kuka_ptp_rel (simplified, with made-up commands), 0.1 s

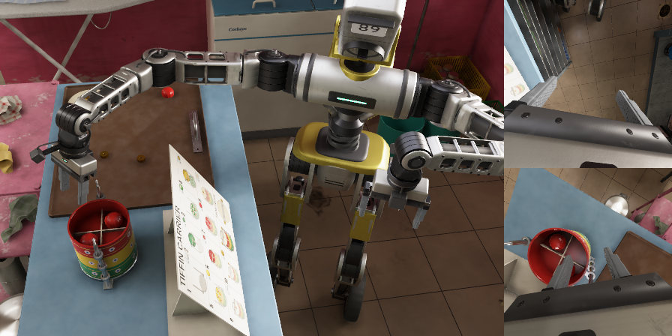R joints 102 73 -97 60 -92 81 11, 475 -613 208, 24 -11 -96, -41 -91 0, 58. L joints 107 41 -88 113 -73 97 -107, 379 137 265, 0 0 -100, 0 100 0, 110. Torso joints 467. Base. Camera 1174 2 1189, -67 -16 -73, -26 96 3

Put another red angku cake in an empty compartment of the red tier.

R: PTP_REL {A1 0.68, A2 3.01, A3 0.44, A4 1.97, A5 -1.92, A6 0.58, A7 2.00}
